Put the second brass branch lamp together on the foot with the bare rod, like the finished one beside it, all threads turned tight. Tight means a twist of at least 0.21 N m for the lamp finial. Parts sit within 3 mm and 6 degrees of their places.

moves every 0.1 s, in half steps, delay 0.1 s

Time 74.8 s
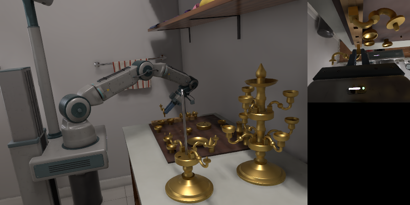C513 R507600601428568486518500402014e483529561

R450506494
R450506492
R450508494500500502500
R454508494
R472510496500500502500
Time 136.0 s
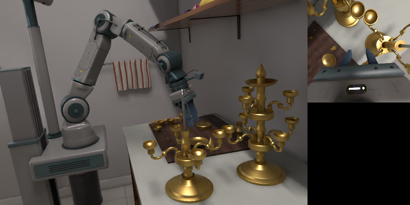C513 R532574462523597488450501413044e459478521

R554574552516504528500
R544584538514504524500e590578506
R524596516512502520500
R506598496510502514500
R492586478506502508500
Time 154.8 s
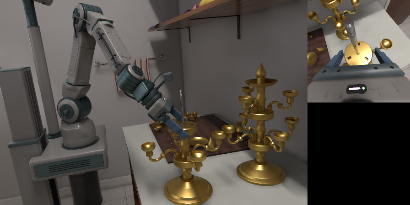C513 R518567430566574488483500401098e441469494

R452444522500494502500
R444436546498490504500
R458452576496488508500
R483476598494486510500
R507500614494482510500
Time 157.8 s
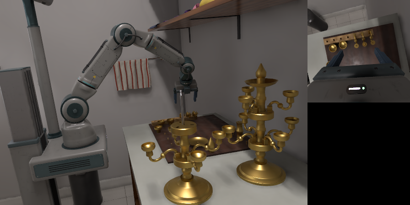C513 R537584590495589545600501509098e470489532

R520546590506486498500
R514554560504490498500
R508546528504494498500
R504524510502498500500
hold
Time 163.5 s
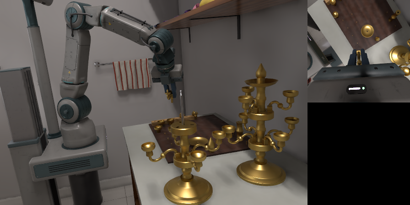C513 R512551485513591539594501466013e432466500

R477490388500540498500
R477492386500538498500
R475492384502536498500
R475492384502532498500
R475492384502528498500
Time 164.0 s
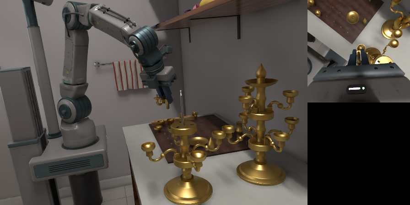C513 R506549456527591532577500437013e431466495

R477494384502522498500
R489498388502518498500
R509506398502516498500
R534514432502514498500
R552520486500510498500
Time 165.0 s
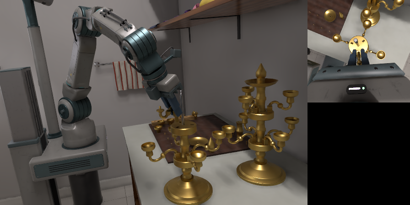C513 R512552426536589527559500419013e443474481

R500506500500486500500
R500514498502476500500
R500518498502482500500
R500516500
R498516502
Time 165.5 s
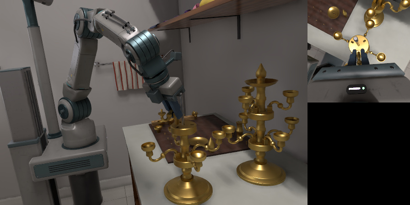C513 R512554426533589532568501427013e446476478

R500522500500504500500
R500526500500510500500
R498526504500516500500
R498516504
hold
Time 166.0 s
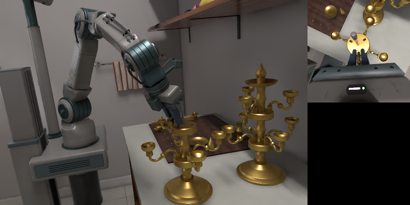C513 R511560427536589529562501422013e446476479

hold
R500502500500500502513
hold
hold
hold
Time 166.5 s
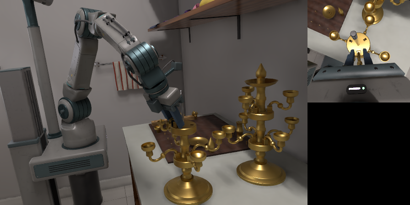C513 R511560427535589529562501421026e446476479

R494484496
R482458488
R474434494500498500500
R470422516500496500500
R480438554498492500500
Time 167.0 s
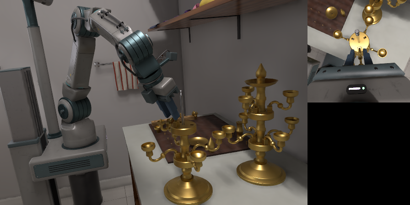C513 R507549427535589529563501422026e441473481

R496470588498490500500
R509502610500490502500
R517520614500488502500
R517524612498486502500
R519526612498484502500
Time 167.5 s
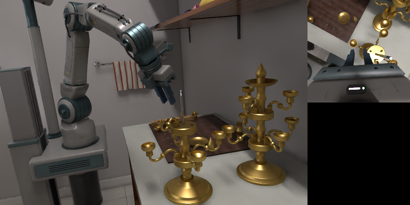C513 R508548452531590531570500429026e432467494

R519528612498484502500
R519528612500482502500
R517528612500480500500
R517528612500478500500
R517528612498476502500
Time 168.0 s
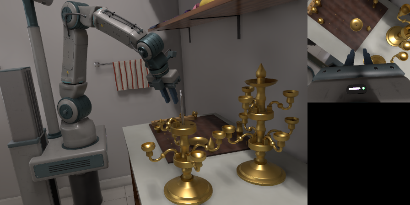C513 R512556481525591534581500441026e429465500

R519526612498474502500
R519528612500472500500
R517528612502470500500
R517526612502470500500
R517526612502472500500
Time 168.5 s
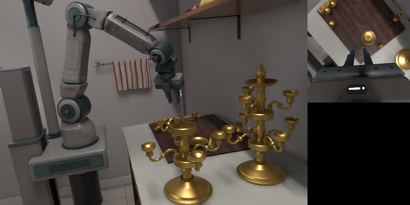C513 R516562507516591538592501461026e432465504

R517528612502472500500
R517526612502472500500
R517526612502472500500e544514528
R517528612504474500500
R517528612504476498500
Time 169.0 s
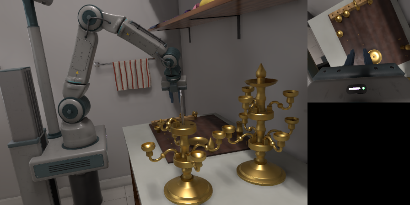C513 R520569535505591542599502485026e441468508

R517528612504478498500
R517526612504478498500
R517526612504480500500
R519526610504484500500
R517526610504486500500
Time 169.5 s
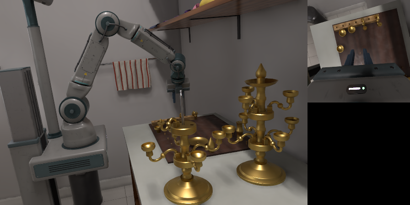C513 R524576564497589545600501504026e454474516

R517528610502488498500
R519530610502488498500
R519536608502490498500
R517542606504492500500
R512550588504494500500
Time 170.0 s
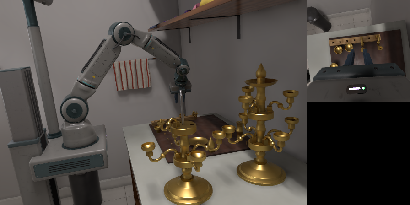C513 R529584591493588546599501515026e466484528

R510556558502496498500
R506548528
R502524510500498500500
hold
hold
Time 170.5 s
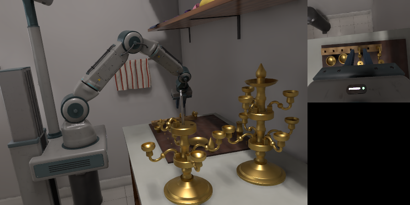C513 R530594603491588547598500518026e474494535

R500500498
hold
R500504500
R500524506e504510512
R500546512500502500500
R500560516
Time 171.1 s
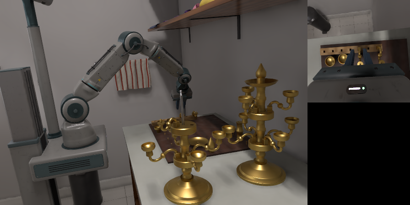C513 R530599604491588547598500518026e475496537

R500560514
R500548512
R498534508
R498518504
hold
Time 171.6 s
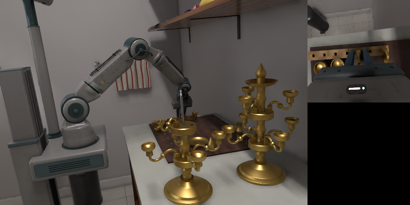C513 R530609606491588547599500517026e479502539

hold
hold
R500498500500500498474
hold
R500500500500500500500
hold
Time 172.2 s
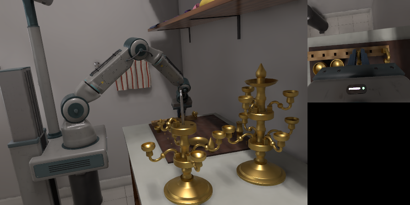C513 R530610606492588547599499517013e479502539

R500482498
R498450496498502502500
R490424480496508504500
R478416452492516506500
R464424426490522510500
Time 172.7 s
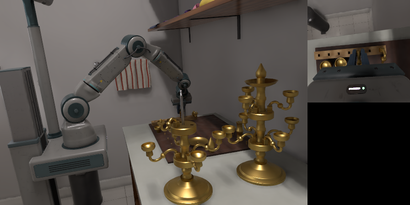C513 R529599604492589546599502513013e472493537

R456434410490528512500
R452448402488532514500
R449454396484536516500
R447458396482542518500
R447460394480550518500
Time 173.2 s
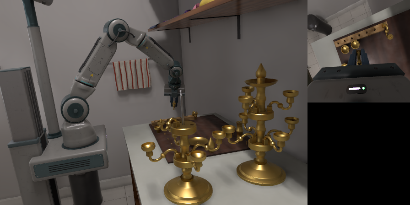C513 R517584580494592538598513485013e455476528

R449462396478558518500
R451462398476562518500
R456464404476564516500
R460468406476566514500
R466470410476568512500
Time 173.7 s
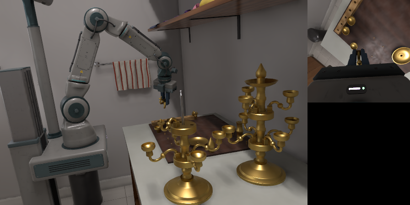C513 R506576557496597524578518440013e439468522

R472472412476568510500
R478472414476568508500
R482474414476568504500
R488474414478568500500
R492476414478568498500
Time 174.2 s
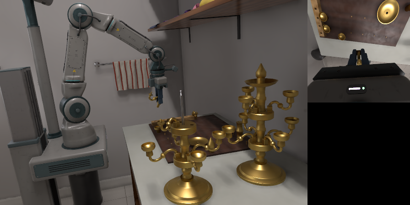C513 R499568533498600504524504403013e425464515

R498476412478568496500
R502478412478568494500
R508478410480568492500
R512478406480566488500
R518478404480566486500
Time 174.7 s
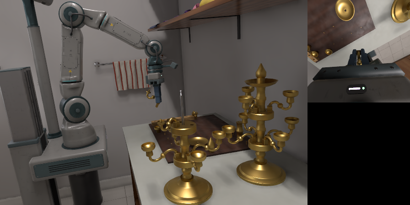C513 R499562513501599488471489405013e421463512

R522478400480566484500
R527478394482566482500
R531478388482564480500
R531476384482558478500
R531478382484552478500
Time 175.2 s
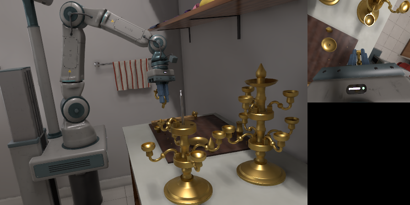C513 R505557487503596471422484440013e424464511

R531478384486544480500e538510506
R531480382488538482500e546512508
R529482384490532484500
R523486382492528484500
R517494390494522488500
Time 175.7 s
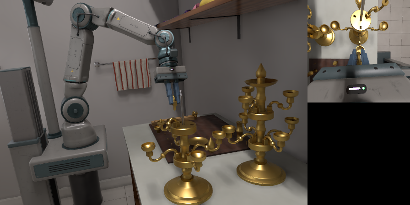C513 R514551454504591458403495478013e438467512

R508504406494516490500
R504508436496510494500
R500504468
hold
hold
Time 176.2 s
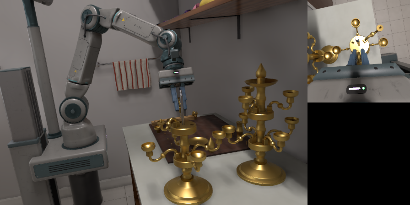C513 R516552436505589455401500489013e444469509

hold
hold
R496504502500494500500
R494510502500490502500
R494514500500492502500
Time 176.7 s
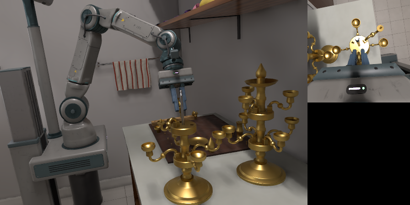C513 R515553437506589455401500485013e443469509

R498516500
R500520500
R500522500
R500524500
R500524502
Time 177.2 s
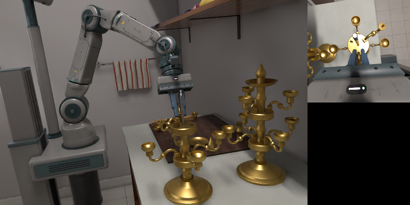C513 R515558437506589455401499484013e445470509

R500516502
R500508500
hold
hold
R500502500500500500513
hold
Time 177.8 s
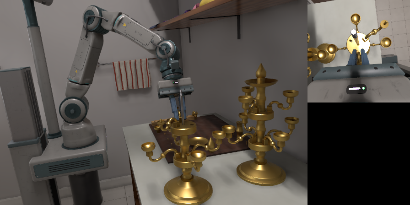C513 R515560437507589455401499484013e446470509

hold
hold
R500482500
R500452500
R502424510502500500500
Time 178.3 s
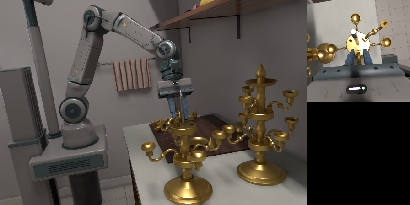C513 R515558437507589455401499484026e444469509

R504408526504500500500
R510420554506500500500
R518450584506500502500
R525484606506500502500
R529508612508500502500
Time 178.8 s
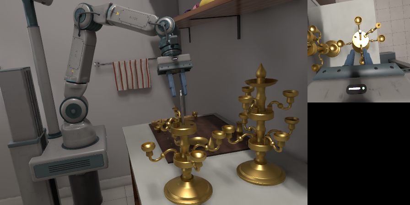C513 R518541450506591458401500484026e437467512

R525520612510500502500
R525528612512500502500
R525532612512500502500
R527532612514500502500
R527530614516500502500
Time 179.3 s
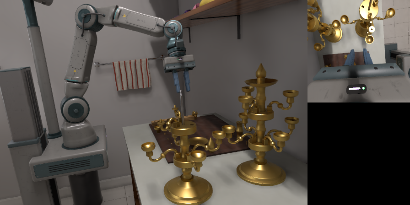C513 R523546475505594465401499484026e438467516

R525530614516500502500
R525530614516498502500
R525530612518498502500
R525532612520500504500
R525530614520500504500
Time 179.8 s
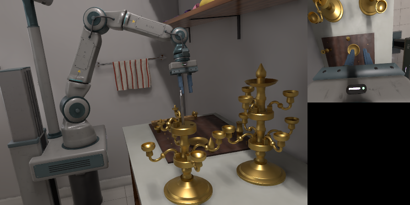C513 R529554504503598478401500483026e444470522

R527530616520500502500
R525530614520498502500
R525530612520498502500
R525528612518500502500
R525528614518500502500
